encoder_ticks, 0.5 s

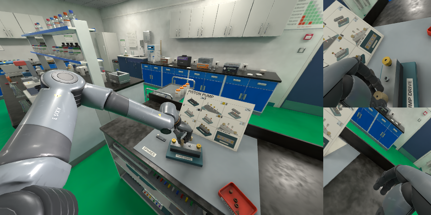R joints 36 126 -45 112 -76 41 -154, 489 -414 222, 0 1 -100, 97 -22 0, 56, tips 17 11 124, 27 83 125, 6 83 124, -16 83 121. L joints 103 69 -112 119 80 -30 32, 557 94 117, -6 5 -100, -70 71 7, 13, tips 17 -28 123, 24 -58 125, 6 -59 124, -14 -42 56. Torso joints 605. Base. Camera 133 36 583, 78 34 -52, 40 -92 0
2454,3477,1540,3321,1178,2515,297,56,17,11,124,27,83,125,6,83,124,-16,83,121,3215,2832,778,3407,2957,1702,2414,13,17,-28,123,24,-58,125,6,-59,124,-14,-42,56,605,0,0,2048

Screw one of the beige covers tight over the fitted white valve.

2454,3476,1540,3320,1178,2515,296,56,17,11,124,27,82,125,6,83,124,-15,84,121,3102,2777,985,3220,3453,1504,1554,0,17,-45,118,24,-49,122,6,-51,121,-14,-43,56,605,0,0,2048
